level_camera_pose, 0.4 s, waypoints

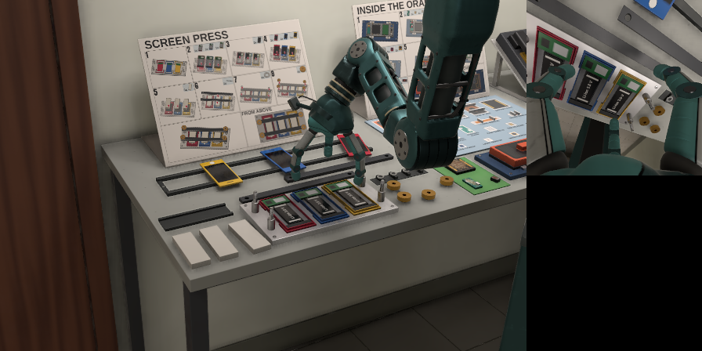R 137 662 1302, -2 100 4, 91 0 41, 127, tips 0 -71 153, 62 36 153, -62 36 153. Base. Camera 1596, 0 46 89, 100 -1 0
R534665575498600504591500541127t500500500i500500500m500500500 B500500500

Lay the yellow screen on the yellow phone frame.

R517663580498600503596501529100t500509500i484491500m514492500
